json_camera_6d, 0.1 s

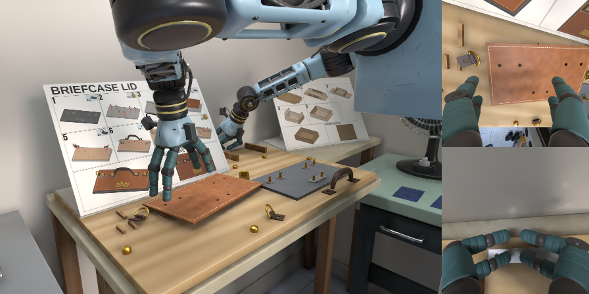R 2 5 1119, -39 75 53, 76 -5 64, 12, tips 18 -14 109, 19 14 109, -19 14 109, -19 -14 109. L -79 64 628, 10 92 37, 59 -35 73, 112, tips 19 66 131, 19 -66 131, -19 -65 131, -19 66 131. Base. Camera 314, -1 -97 -26
{"right": {"position": [0.002, 0.005, 1.119], "rotation": [-0.511, -0.656, 0.556, 0.764, -0.050, 0.643], "gripper": 0.012, "thumb": [0.018, -0.014, 0.109], "index": [0.019, 0.014, 0.109], "middle": [-0.019, 0.014, 0.109], "ring": [-0.019, -0.014, 0.109]}, "left": {"position": [-0.079, 0.064, 0.628], "rotation": [-0.802, -0.145, 0.580, 0.590, -0.352, 0.727], "gripper": 0.112, "thumb": [0.019, 0.066, 0.131], "index": [0.019, -0.066, 0.131], "middle": [-0.019, -0.065, 0.131], "ring": [-0.019, 0.066, 0.131]}, "base": [0.000, 0.000, 0.000]}

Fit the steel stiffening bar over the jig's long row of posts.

{"right": {"position": [0.004, 0.007, 1.119], "rotation": [-0.511, -0.654, 0.558, 0.767, -0.055, 0.639], "gripper": 0.012, "thumb": [0.019, -0.014, 0.110], "index": [0.019, 0.014, 0.110], "middle": [-0.019, 0.018, 0.112], "ring": [-0.019, -0.014, 0.109]}, "left": {"position": [-0.079, 0.064, 0.628], "rotation": [-0.802, -0.145, 0.580, 0.590, -0.352, 0.727], "gripper": 0.112, "thumb": [0.019, 0.066, 0.131], "index": [0.019, -0.066, 0.131], "middle": [-0.019, -0.066, 0.131], "ring": [-0.019, 0.066, 0.131]}, "base": [0.000, 0.000, 0.000]}
